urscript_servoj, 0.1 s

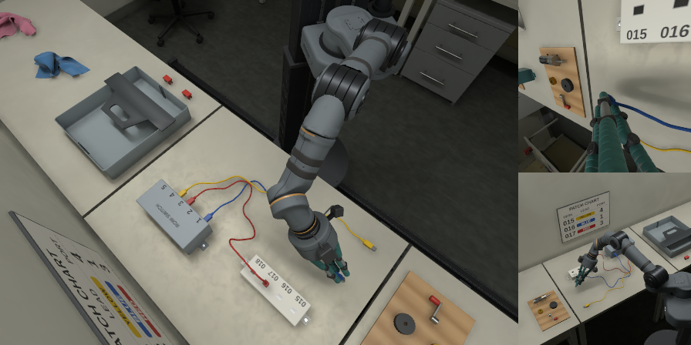R joints -4 48 66 71 33 61 -82, 680 -194 83, 45 40 -80, -12 -86 -49, 18. Torso joints 753. Base. Camera 778 -408 899, -47 8 -88, 21 98 -2
servoj([-0.0678, 0.8415, 1.1480, 1.2458, 0.5836, 1.0587, -1.4263])
rq_move(220)
set_torso([0.753])
set_base([0.000, 0.000, 0.0000])

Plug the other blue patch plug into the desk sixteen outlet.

servoj([-0.0367, 0.7723, 1.1220, 1.1972, 0.4425, 1.0225, -1.3735])
rq_move(237)
set_base([0.000, 0.000, 0.0001])
